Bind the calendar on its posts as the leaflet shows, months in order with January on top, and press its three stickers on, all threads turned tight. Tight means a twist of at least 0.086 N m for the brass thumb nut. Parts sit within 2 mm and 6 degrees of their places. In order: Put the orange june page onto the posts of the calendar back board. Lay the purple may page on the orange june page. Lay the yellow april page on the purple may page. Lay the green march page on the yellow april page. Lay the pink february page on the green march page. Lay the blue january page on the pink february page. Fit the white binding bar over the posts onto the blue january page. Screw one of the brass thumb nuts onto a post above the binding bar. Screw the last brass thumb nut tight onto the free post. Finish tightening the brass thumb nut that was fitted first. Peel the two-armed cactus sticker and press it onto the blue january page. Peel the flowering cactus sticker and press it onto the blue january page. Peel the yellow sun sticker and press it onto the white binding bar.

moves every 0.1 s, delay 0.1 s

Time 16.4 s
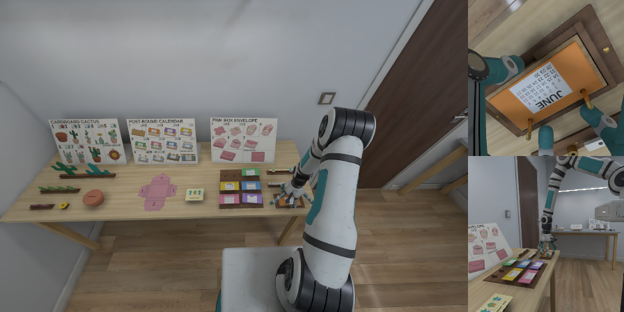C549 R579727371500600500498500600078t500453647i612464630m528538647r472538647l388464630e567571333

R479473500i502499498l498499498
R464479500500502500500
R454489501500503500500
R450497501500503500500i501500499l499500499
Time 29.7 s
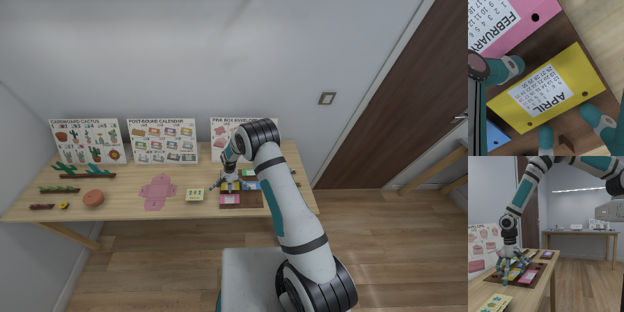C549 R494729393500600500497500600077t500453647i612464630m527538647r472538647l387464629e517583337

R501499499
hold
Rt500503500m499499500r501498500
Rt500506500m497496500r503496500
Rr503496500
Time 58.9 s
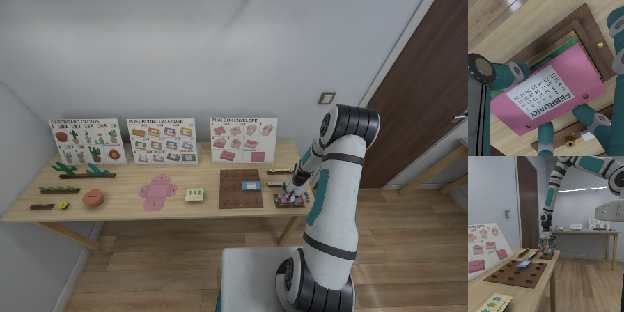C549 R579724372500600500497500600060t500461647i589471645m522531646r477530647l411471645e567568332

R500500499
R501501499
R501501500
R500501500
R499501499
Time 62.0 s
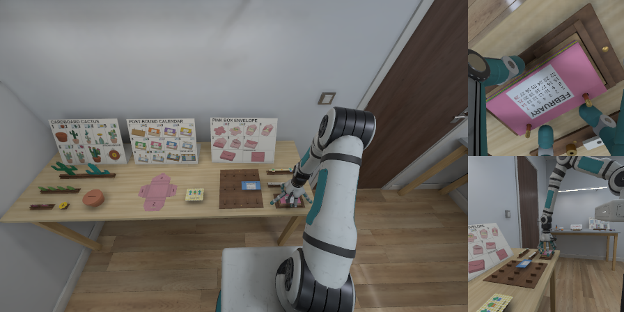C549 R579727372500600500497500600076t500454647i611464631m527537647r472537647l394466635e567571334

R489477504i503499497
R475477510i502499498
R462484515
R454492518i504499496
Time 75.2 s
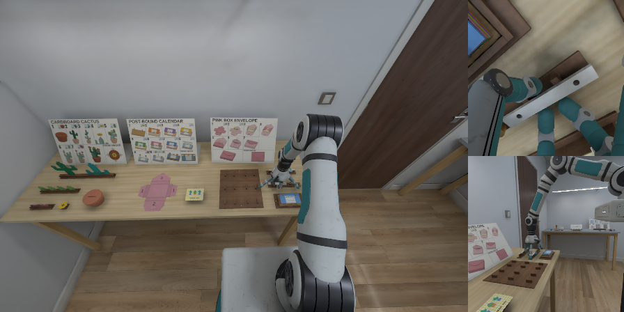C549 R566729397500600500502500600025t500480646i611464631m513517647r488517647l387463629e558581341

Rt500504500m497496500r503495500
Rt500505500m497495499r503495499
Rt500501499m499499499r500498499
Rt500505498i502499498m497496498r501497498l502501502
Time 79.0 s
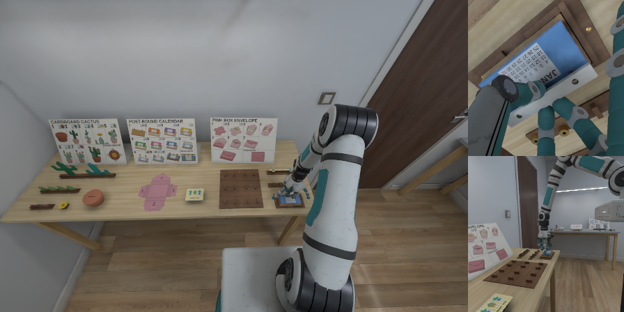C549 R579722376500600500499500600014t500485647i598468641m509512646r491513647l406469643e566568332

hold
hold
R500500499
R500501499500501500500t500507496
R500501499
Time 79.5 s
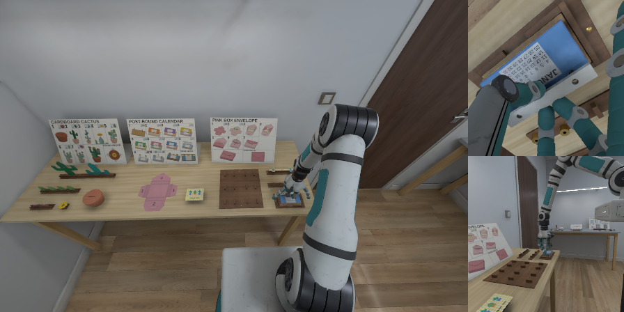C549 R579722376500600500499500600014t500485647i598468641m509512646r491513647l406469643e566568332

R500502500
R500502500
R500502499
hold
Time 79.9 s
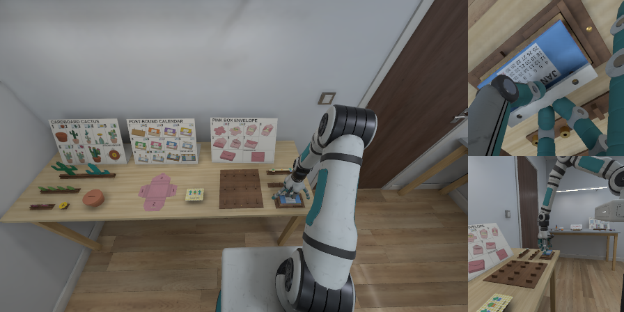C549 R579723377500600500500500600014t500485646i598468641m509512646r491513647l406469643e566569332

hold
hold
R501500499
R501501499
hold
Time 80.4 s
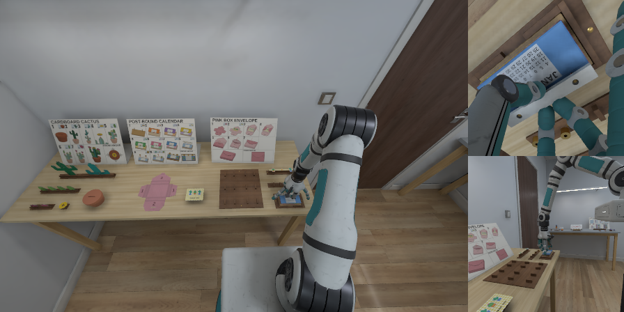C549 R579723376500600500500500600014t500485646i598468641m509512646r491513647l406469643e566569333

R500500500
R499500500
R499501499
hold
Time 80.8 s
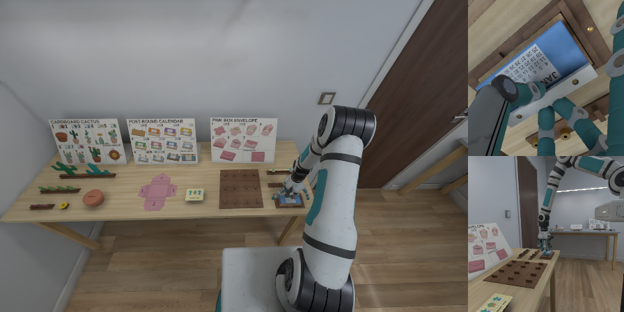C549 R579724377500600500500500600014t500485646i598468641m509512646r491513647l406469643e566570333

R501500498
R501500498
R501500499
hold
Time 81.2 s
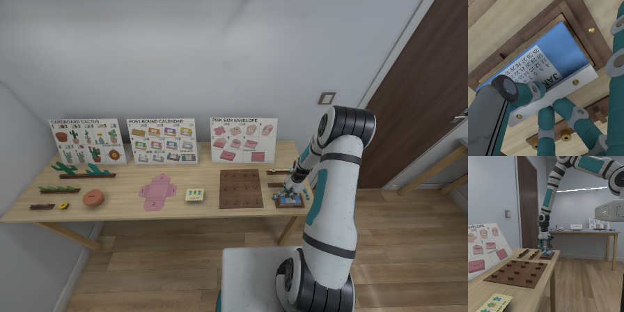C549 R579724376500600500500500600014t500486646i598468641m509512646r491513647l406469643e566570333

R500500500
hold
hold
Ri504499497m500495499
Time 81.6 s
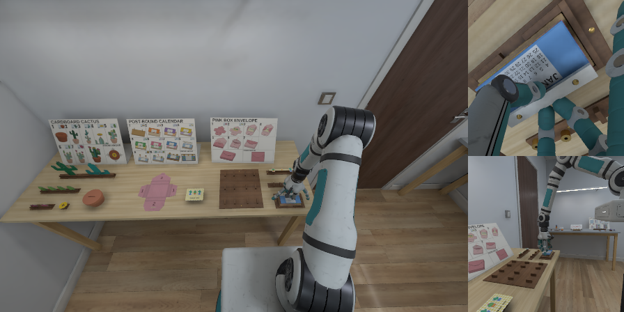C549 R579724377500600500500500600014t500486646i598468641m509512646r491513647l406469643e566570333

hold
Rm500495498
hold
hold
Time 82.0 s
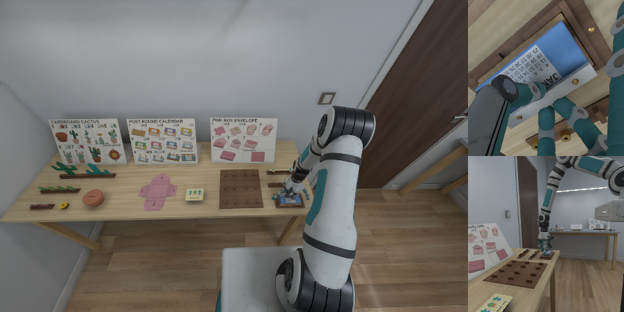C549 R579724377500600500500500600014t500486646i598468642m509512647r491513647l406469643e566570333

hold
hold
R500499498
hold
R501499499
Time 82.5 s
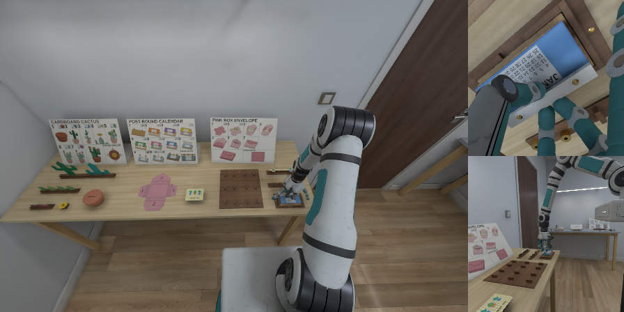C549 R579724376500600500500500600014t500486646i598468642m509512647r491513647l406469643e566570333

hold
R500499499
hold
R499499499
hold
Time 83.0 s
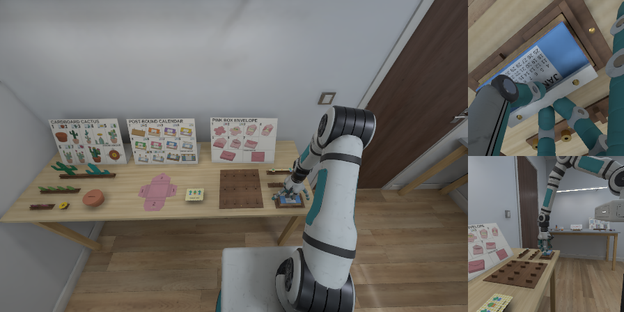C549 R579724376500600500500500600014t500486646i598468642m509512647r491513647l406469643e567570333

hold
R501500499
hold
hold
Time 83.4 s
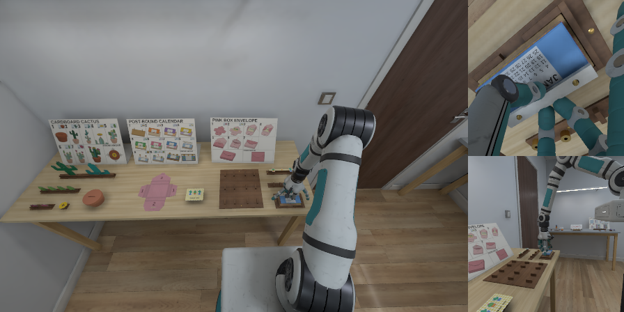C549 R579724376500600500500500600014t500486646i598468642m509512647r491513647l406469643e566570333

hold
Rt500505498m499495498r500497498
Rt500502499i502499499m500498499r500499499
Rt500499500i501500500m501500500r500501500
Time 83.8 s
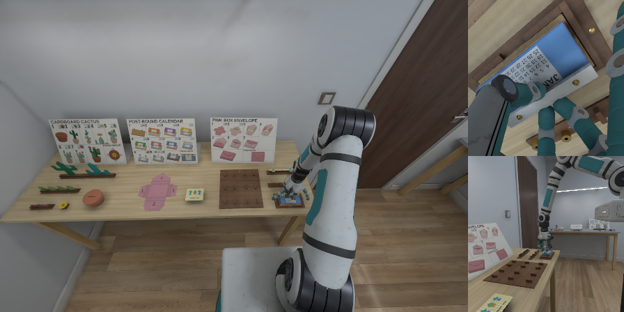C549 R579724376500600500500500600014t500486646i598468642m509512647r491513647l406469643e567570333

Rm501501500
Rt500499500r499500500
Rt500499500m501501500r499500500
Rt500497500i502499499m502502500r497502500l499500499
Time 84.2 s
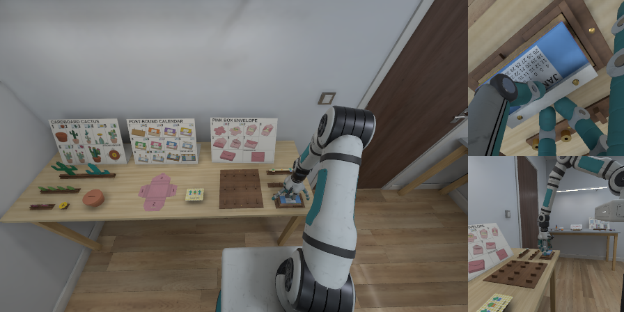C549 R579724376500600500500500600017t500485646i597469642m510514647r491515647l406469643e567570333

Rt500495500m503503500r497503500
Rt500495500
Rm501501500
R500498500t500497501
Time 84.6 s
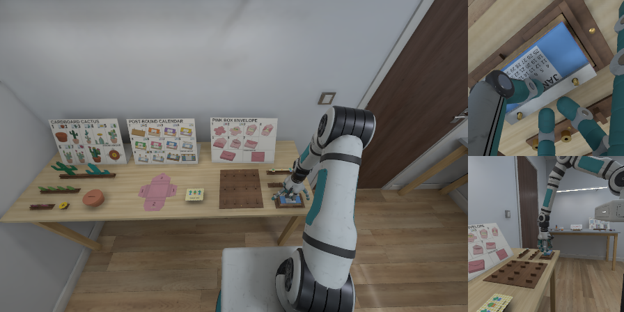C549 R579724376500600500500500600023t500481645i598468641m512516647r489517647l406469642e567570333

R501492503
R504485508t500500501i505498496r500499500l494498497
R509486520500498500500t500501500i509497493l488496493
R514492533500495500500i511496491l489496493
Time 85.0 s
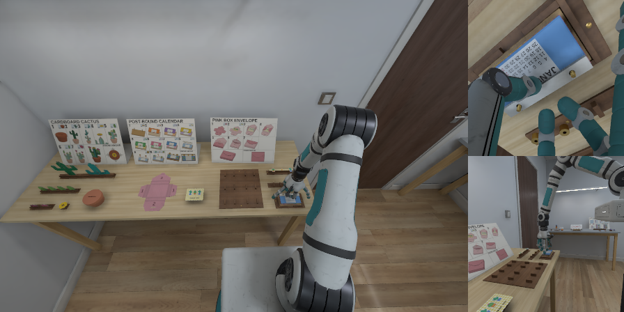C549 R579722378500600500500500600026t500479646i599468640m513516647r488517647l404469641e566569332

R516498539500495500500i509497493l489496492
R515501538500496500500i507498494l492497493
R511505528500497500500
R507509517
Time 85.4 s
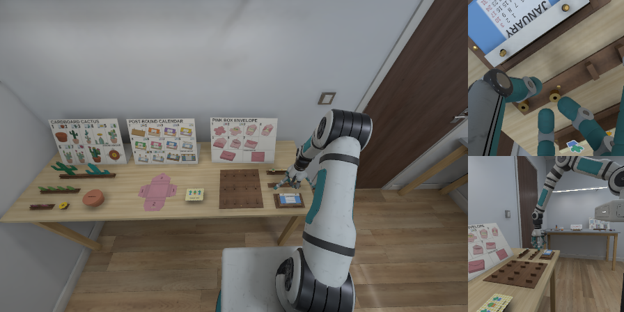C549 R585720393500600500493500600025t500480646i611464631m513516647r488517647l390464632e568575336

R503508507l497499497
hold
hold
R500499499
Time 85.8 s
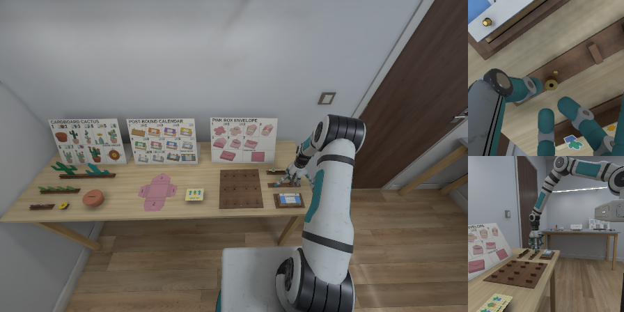C549 R587723398500600500492500600025t500480646i612464630m513516647r488517647l390464631e569580338

hold
R499506500
R497514501
R496517501
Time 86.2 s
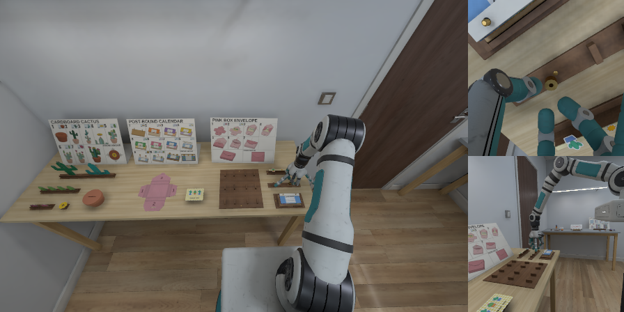C549 R587724399500600500492500600025t500480646i612464630m513516647r488517647l389464631e569581339

R497516500
R499510500
hold
Rt500500501
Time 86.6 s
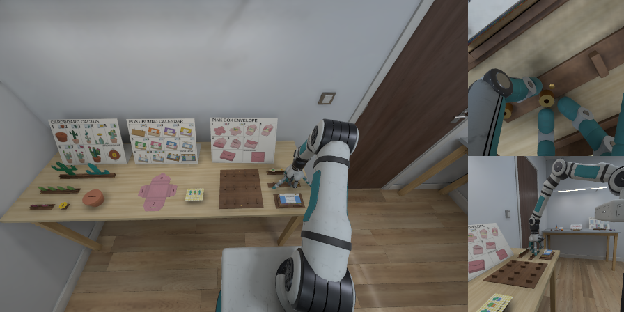C549 R586731399500600500492500600025t500480646i612464630m513516647r488517647l389464631e569586341

hold
Rm499499500r501499500l498500498
R500500499t500503500m496496500r503496500
Rt500505500r503495500
Rt500505500m496495500r503495500l498499498
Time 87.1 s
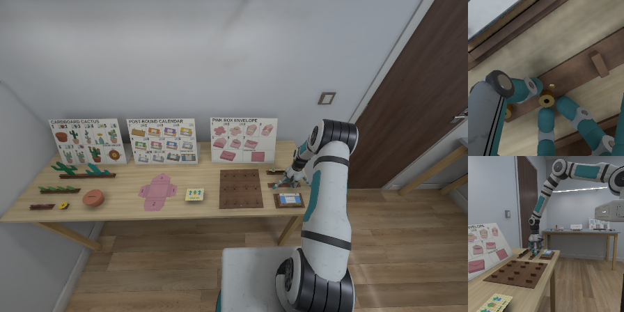C549 R586731399500600500492500600021t500481647i612464630m511515647r489515647l389464631e569586341

Rt500505500m499499499r503495499
Rt500505500r504495499
Rt500505500r501499499
Rt500502498m497495498r502497497
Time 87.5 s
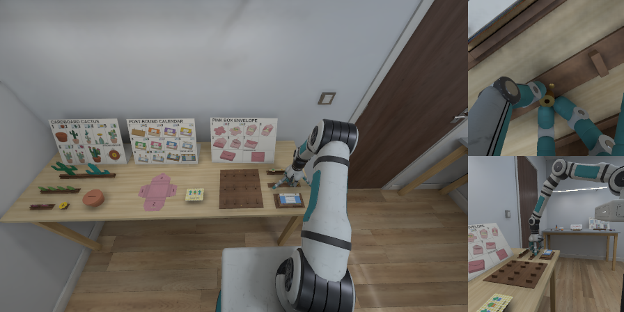C549 R586731399500600500492500600014t500487647i612464630m509514647r492512648l389464631e569586341

Rt500504497i498501502m495493497r504494496l501500501
Rt500505496i494502505m495492497r505492496l505502505
Ri492502507m496494497l508503506
R500493498r504495497l507503506
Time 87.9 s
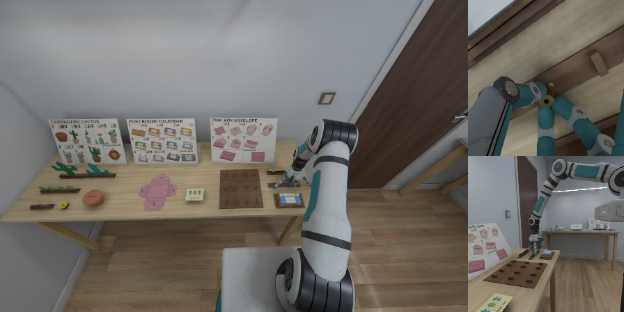C549 R586731399500600500492500600011t500487646i609465633m508511647r492511647l391465633e569586341

R500484498i494502505m496496497l506502505
R498474496500496500500i494502504l506502504
R496470492500490500500
R493476488500478500500
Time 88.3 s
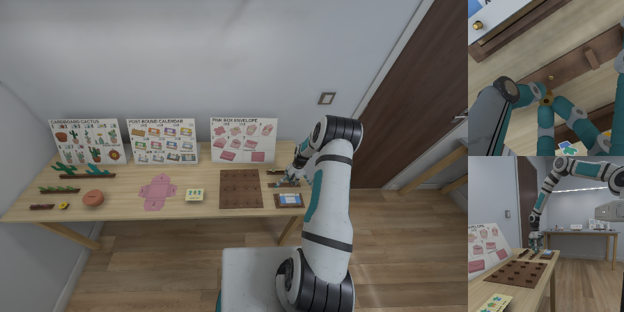C549 R585723398500600500488500599011t500486646i601467639m508512647r492510647l400468640e568581339

R490487484500466500500i495502503l505501503
R488496482500459500500i494502504l506502503
R488499482500458500500
R488499481499458500500i496501502l504501502
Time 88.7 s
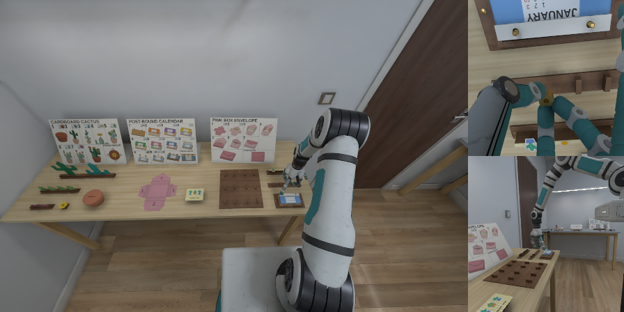C549 R581718392500600500441500581011t500486646i596469642m508512647r492510647l406469643e566573335

R487499480499458500500l504501502
R487499481500458500500
R487499481500458500500i498501501r503496497
R488499481500458500500
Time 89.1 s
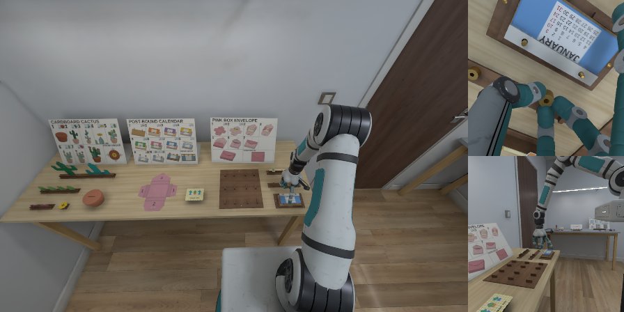C549 R576718384500600500405500531011t500486646i593470644m508512647r492510647l410471645e564569333

R488500481500459500500i497501501
R490503484500471500500
R492505487500486500500
R496504492
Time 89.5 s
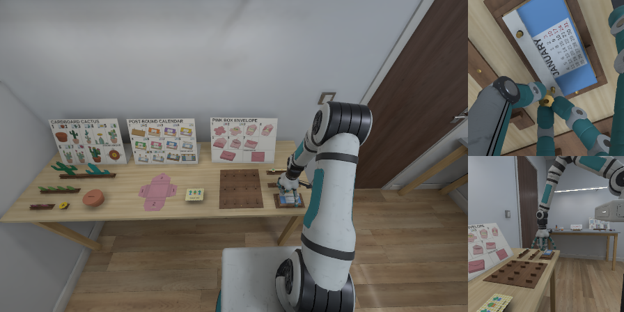C549 R571719377500600500402501482011t500487646i590471645m508512647r492510646l411471645e561566331

R499502497500499500500
R500500499
hold
hold
hold
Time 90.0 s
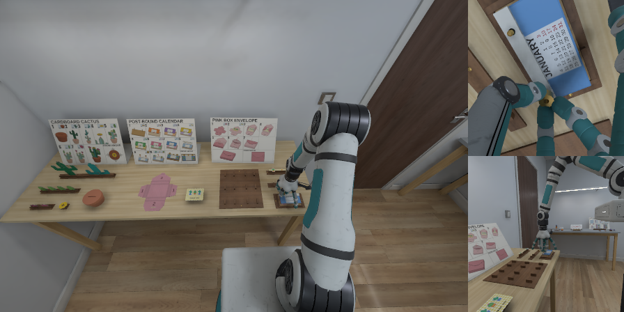C549 R570720376500600500402501479011t500487646i590471645m508512647r492510646l411471645e561566332

R500500500500500501500t500507496i499500500m498495497
R500501500
R501502499
R501502499
